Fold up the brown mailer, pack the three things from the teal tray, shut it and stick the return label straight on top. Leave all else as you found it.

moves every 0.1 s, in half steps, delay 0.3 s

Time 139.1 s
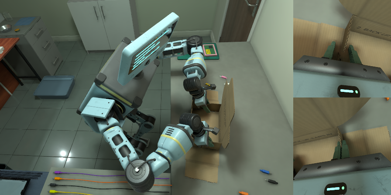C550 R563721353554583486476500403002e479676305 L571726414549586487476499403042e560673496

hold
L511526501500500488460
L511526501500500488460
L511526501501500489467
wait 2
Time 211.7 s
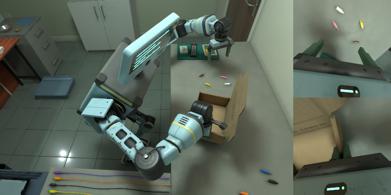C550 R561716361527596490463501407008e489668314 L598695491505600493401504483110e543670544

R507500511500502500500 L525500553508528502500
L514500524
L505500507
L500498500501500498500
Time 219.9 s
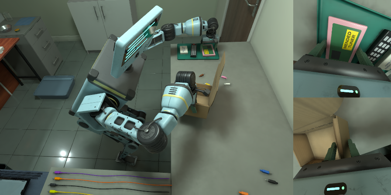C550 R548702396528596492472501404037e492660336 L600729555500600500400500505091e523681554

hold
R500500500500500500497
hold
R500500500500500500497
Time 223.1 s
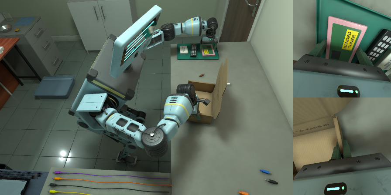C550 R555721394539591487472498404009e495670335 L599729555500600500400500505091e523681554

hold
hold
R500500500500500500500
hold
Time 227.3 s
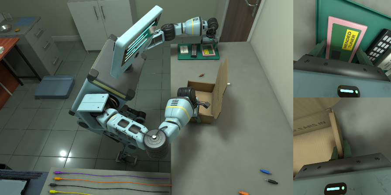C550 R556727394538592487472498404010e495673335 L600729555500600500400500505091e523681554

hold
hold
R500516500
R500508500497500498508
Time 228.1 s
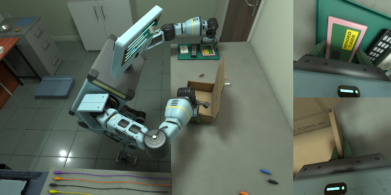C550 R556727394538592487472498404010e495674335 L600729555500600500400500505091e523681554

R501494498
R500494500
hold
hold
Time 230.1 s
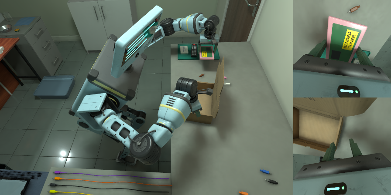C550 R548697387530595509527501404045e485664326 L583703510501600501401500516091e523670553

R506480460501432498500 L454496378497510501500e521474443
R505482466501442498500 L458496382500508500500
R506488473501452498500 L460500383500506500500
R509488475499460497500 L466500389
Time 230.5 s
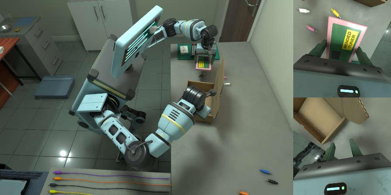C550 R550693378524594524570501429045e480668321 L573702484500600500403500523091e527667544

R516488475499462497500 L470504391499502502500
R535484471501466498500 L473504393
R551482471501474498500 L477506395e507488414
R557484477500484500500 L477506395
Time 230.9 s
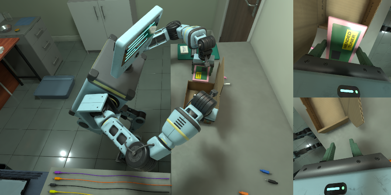C550 R551690372515594531590500457045e481669321 L565702459500600500404500527091e532663529

R550488485 L477508402
R530494492 L482528418
L489548443
L496562470
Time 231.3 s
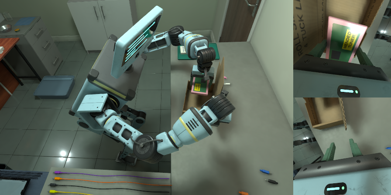C550 R561687366509593534596500473045e488668328 L560703436499600500404499527091e534662509

L500568491
R502500501 L503570499
L502566501
L502550501
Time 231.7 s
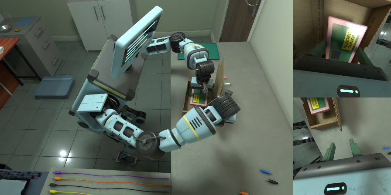C550 R564686365509594534596500473045e490667331 L558714425499600500404499527091e534666498

L500534500
L502522501501500498500
L502516501
L500510500
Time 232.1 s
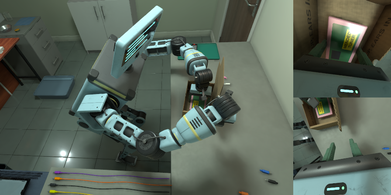C550 R564686366510594534596500473045e490667331 L558727425499600500404499527091e536673499

hold
hold
L500500500
hold
hold
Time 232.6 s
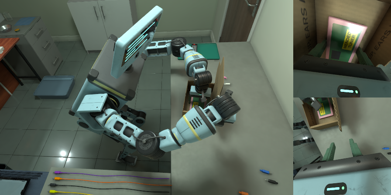C550 R564686366510594534596500473045e490667331 L558729426500600500404499527091e536675499

hold
L500500500500500500514
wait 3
L500496500
L500486500
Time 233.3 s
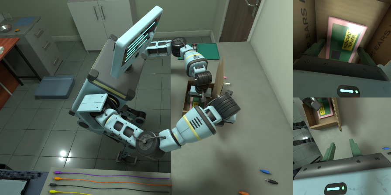C550 R564686366510594534596500473045e490667331 L558729425499600500404499527105e536675499

L499466502
L495436504
L495410509500500500497
L497398517
L502410540500500500497
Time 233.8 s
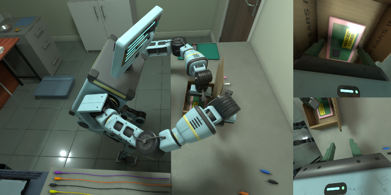C550 R564686366510594534596500473045e490667331 L558726426500600500404500527105e536673499

L514442581
L525472615500500500497
L528488629
L526494629500500500497e485500608
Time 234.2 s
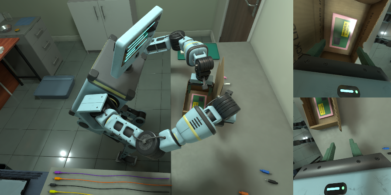C550 R564686365510594534596500473045e490667331 L558706430500600500404500527099e534664502

L523498630
L520500631502498501497
L518504632502496501500
L516508631502496501497
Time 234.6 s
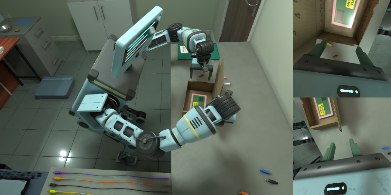C550 R564687366510594534596500473045e490667331 L563702457500600500404501527093e533663525

L514510630502496501500
L514510630500496500497e451514583
L513510631500496500500
L513508631500494500497
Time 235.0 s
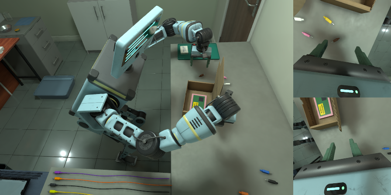C550 R564686366510594534596500473045e490667331 L567703485500600500403500525087e526667547

L512510633
L512510629502496501497
L513512631502494501500
L513518624500496500497e462508534
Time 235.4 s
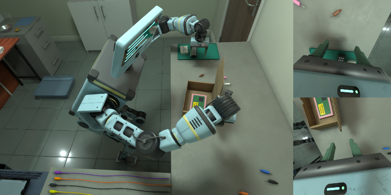C550 R564686366510594534596500473045e490667331 L570705514500600500402500522081e515671563

L510532613500498500500
L508540596502498501497
L506540570
L506530542501500498497
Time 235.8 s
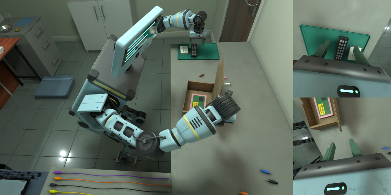C550 R564686366510594534596500473045e490667331 L573708541500600499402500519075e506674573

L503514520
L500504504500500500497
hold
L501500498500500500497
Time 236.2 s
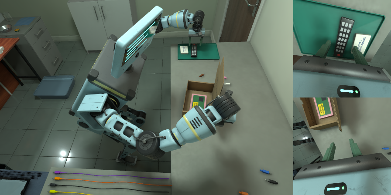C550 R564686366510594534596500473045e490667331 L574716557500600500402500518069e502677576

L501508498
L502528497500502500503
L502544497
R500500500 L502546497
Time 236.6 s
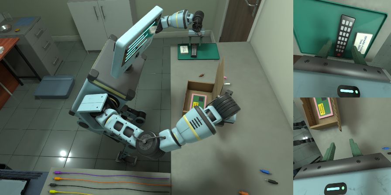C550 R564686366510594534596500473045e490667331 L574716558500600500402500518063e501677576

L501540498
L500532500
L500524500
L500514500
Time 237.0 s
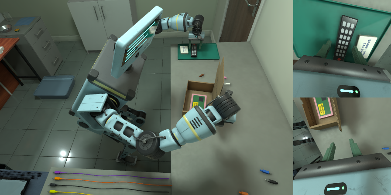C550 R564686366510594534596500473045e490667331 L575724557500600500402500519066e501680577

hold
hold
L500498500500500500497
L500498500500500500496
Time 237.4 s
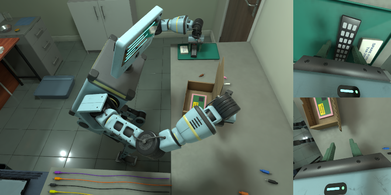C550 R564686366510594534596500473045e490667331 L575729557500600500402500519066e501681577

L500500500500500500497
hold
L500500500500500500497
hold
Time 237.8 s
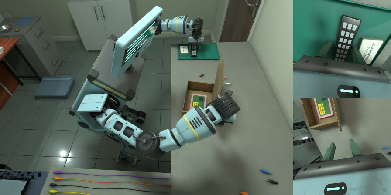C550 R564686366510594534596500473045e490667331 L575729557500600500402500519062e501681577

L500500500500500500497
hold
L500500500500500500497
hold
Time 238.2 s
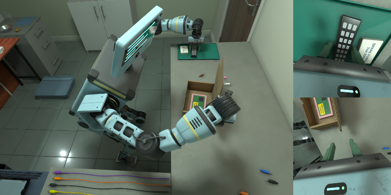C550 R564686366510594534596500473045e490667331 L575729557500600500402500519057e501681577

L500500500500500500497
hold
L500500500500500500497
hold
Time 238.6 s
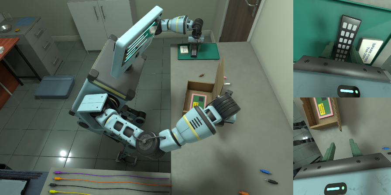C550 R564686366510594534596500473045e490667331 L575729557500600500402500519051e501681577

L500500500500500500497
hold
hold
hold
hold
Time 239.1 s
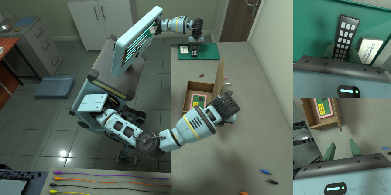C550 R564686366510594534596500473045e490667331 L575729557500600500402500519044e501681577

hold
L501478498
L500452496
L498428483
Re502500501 L495414468e511468488
L494412446
L494420425500502500500
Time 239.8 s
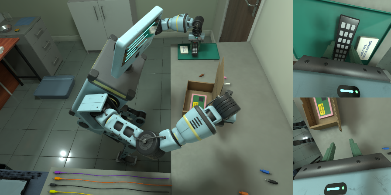C550 R564686366510594534596500473045e490667331 L575723556500600500402500519044e501680577

L492448401
L490474379500504500500
L489490370e539482460
L489494370500502500500
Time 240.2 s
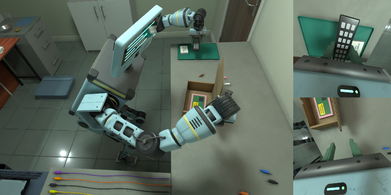C550 R564686366510594534596500473045e490667331 L573705543500600500402500520044e505674573

L489494370500502500500
L489494370500504500500
L489494370500504500500e545482433
L488494371500504500500e545482424
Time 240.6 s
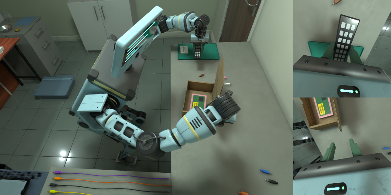C550 R564687366509594534596500473045e491667331 L571703515500600500402500522044e514670565

L488494371e542480418
L487496373498502499500
L486498375498502499500
L483500380
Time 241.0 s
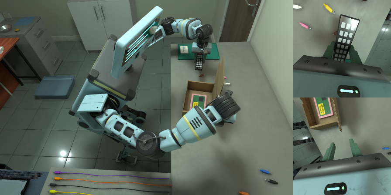C550 R564687366509594534596500473045e491667331 L568702487500600501403500524044e524667550

L480502385500502500500
L478504389
L478504393e509488411
L478506396
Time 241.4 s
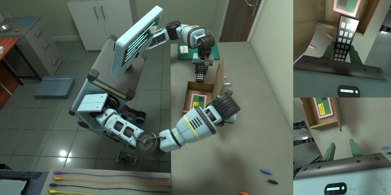C550 R564686366509594534596500473045e491667331 L565702461500600500403500525044e532664530

L479510399
L481518404
L488538436
L497560469
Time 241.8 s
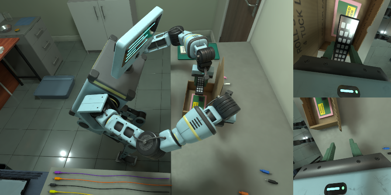C550 R564687366509594534596500473045e491667331 L560703437500600501403500526044e534662510

L502570492
L503568499
L502552501
L500534500
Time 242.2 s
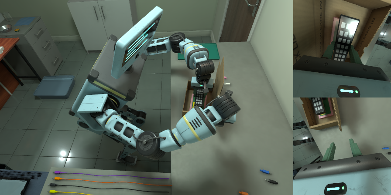C550 R564686366510594534596500473045e491667331 L558713425500600501403500526044e534666498

L500522500
L500516500
L500510500
hold
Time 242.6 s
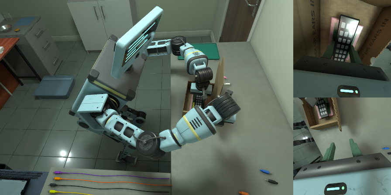C550 R564686366510594534596500473045e491667331 L558724425500600500403500526044e536672498

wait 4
L499498502
hold
hold
L500498500
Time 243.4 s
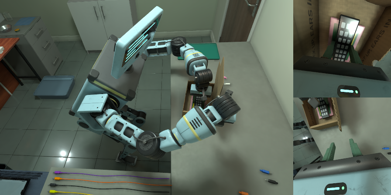C550 R564686366510594534596500473045e491667331 L558725425500600500403500526044e536674499

hold
hold
L500502500
L500504500
L500504500
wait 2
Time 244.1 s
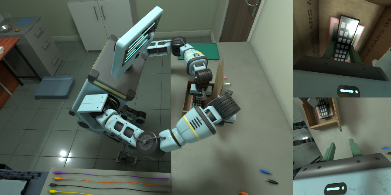C550 R564686366510594534596500473045e491667331 L558725425500600500403500526044e536674499

L500498500500500500500
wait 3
L500500500500500500514
hold
hold
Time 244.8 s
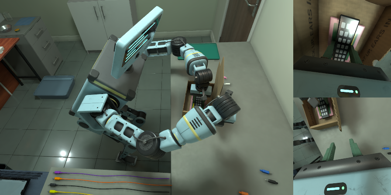C550 R564686366510594534596500473045e491667331 L558726425499600500403500526044e536674499

hold
L500496500
L500488500
L497468501501500498500
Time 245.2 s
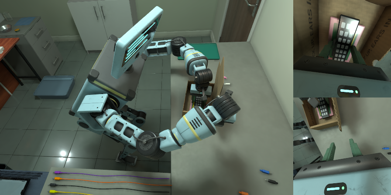C550 R564686366510594534596500473045e491667331 L558726425499600500403500526058e536674499

L495438504
L495416513500500500540
L499408534500500500540
L507422561500500500540
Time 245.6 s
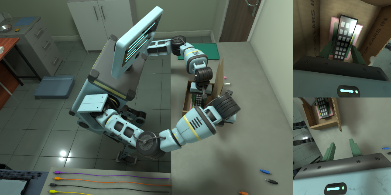C550 R564686366510594534596500473045e491667331 L558721425500600500403500526058e536672499

L516456594499500502529
L523484618
L524492628502496501500
L519494625502488501500e481502607
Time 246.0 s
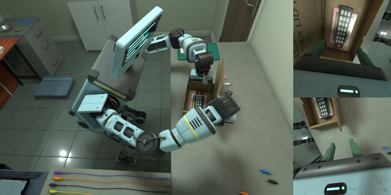C550 R564686365510594534596500473045e491667331 L558703435500600500403500526102e534664505

L512498617500476500500e475502601
L506500607500468500500e472504590
L500504590502464501500
L496504580502460501500
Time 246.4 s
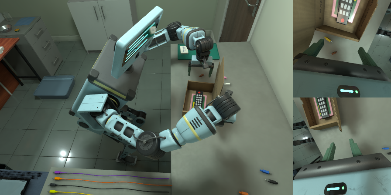C550 R564686366510594534596500473045e491667331 L563702462500600500402500520109e532664528

L494506584502452501500
L493506595500444500500
L490506600500442500500
L490506603500440500500
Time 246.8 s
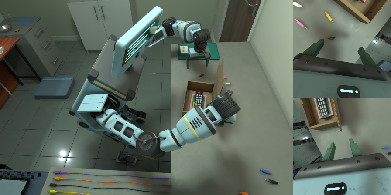C550 R564686365510594534596500473045e491667331 L563702482500600500400500491109e526666545

L490508603500438500500e447508566
L490508603500438500500
L489506602502440501500
L489506604502440501500
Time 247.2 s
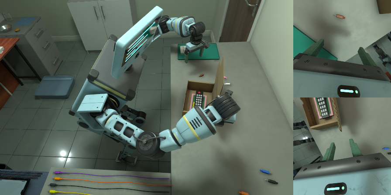C550 R564686366510594534596500473045e491667331 L561704504500600500414500448109e517669561

L489508604500438500500
L489508604500438500500
L489510604500440500500
L491516605500446500500
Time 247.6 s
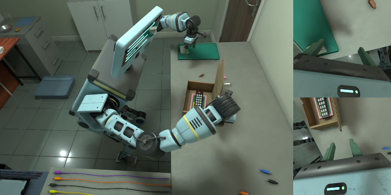C550 R564686365510594534596500473045e491667331 L558705526500600500447500415109e505672573

L490532603502462501500
L491542594502478501500
L493540569
L497528542
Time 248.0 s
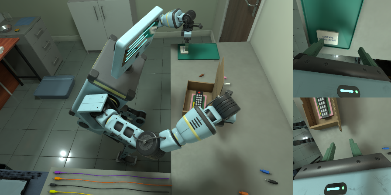C550 R564686366510594534596500473045e491667331 L556708549500600499487499401109e493677582

L499514518
hold
hold
hold
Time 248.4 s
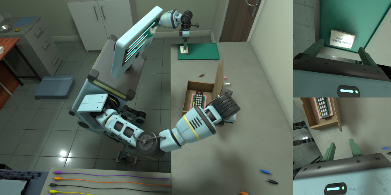C550 R564686366510594534596500473045e491667331 L555716562500600500493500400109e485681586

hold
L497522501
L497544501
L499548502
L499540502
L499534502
